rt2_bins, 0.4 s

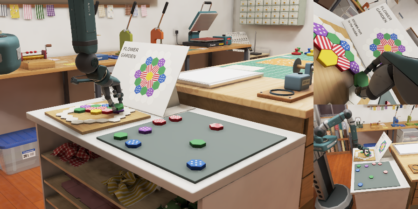R 485 294 60, 25 1 -97, 70 69 19, 24, tips 14 20 124, 15 73 125, 7 45 65. Base. Camera 137 -961 399, 36 90 -25, 92 -38 -1

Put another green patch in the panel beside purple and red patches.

0 119 137 122 129 127 134 231 129 128 128 128 128 128 128 128 128 128 128 128
